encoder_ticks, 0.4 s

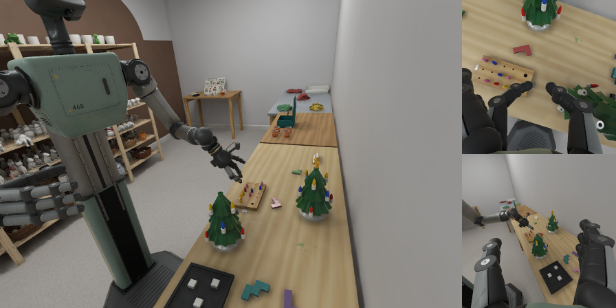R joints 21 63 -7 94 -63 50 132, 533 -281 492, 22 97 -11, 97 -23 -3, 126, tips 0 -75 145, 23 74 147, 0 74 147, -23 74 147. L joints 3 26 -21 113 4 -83 139, 559 282 198, 51 24 -82, 45 -89 2, 22, tips 0 21 144, 23 -102 129, 0 -19 146, -23 -101 131. Torso joints 925. Base. Camera 1010 -387 688, -53 73 -42, 83 55 -9
2289,2770,1968,3115,1328,2617,3552,126,0,-75,145,23,74,147,0,74,147,-23,74,147,2084,2349,1812,3330,2099,1107,3635,22,0,21,144,23,-102,129,0,-19,146,-23,-101,131,925,0,0,2048

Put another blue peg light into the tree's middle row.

2290,2770,1968,3115,1328,2617,3553,126,0,-75,145,23,74,147,0,74,147,-23,74,147,2028,2310,1977,3241,2015,1202,3616,18,0,19,145,23,-103,128,0,-18,147,-23,-103,129,925,0,0,2048
